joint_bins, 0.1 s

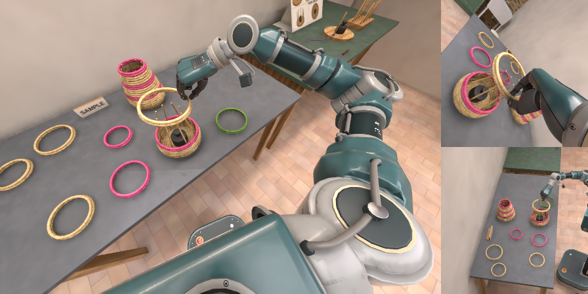R joints 76 59 -64 112 112 -55 -49, 499 -73 218, 29 26 -92, -3 96 26, 0, tips 16 35 124, 16 56 125, 7 44 67, -10 41 60, -22 40 54. Torso joints 633. Base. Camera 115 -29 538, 47 -19 -86, -38 -93 0

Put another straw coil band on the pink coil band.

119 130 127 129 124 135 123 1 128 128 128 128 128 128 128 128 128 128 128 128 128 128 128 128 128 128 128
